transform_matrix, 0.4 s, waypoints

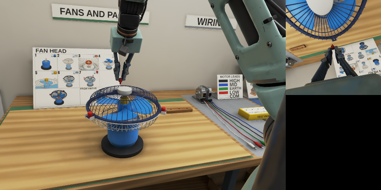R 594 247 232, 43 8 -90, -19 98 0, 12. Base. Camera -163 246 447, 93 -11 -36, -9 -99 7
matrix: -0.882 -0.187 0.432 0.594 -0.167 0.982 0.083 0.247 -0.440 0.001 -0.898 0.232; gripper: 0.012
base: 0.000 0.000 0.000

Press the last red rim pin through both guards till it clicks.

matrix: -0.880 -0.202 0.430 0.589 -0.180 0.979 0.092 0.259 -0.440 0.003 -0.898 0.220; gripper: 0.000
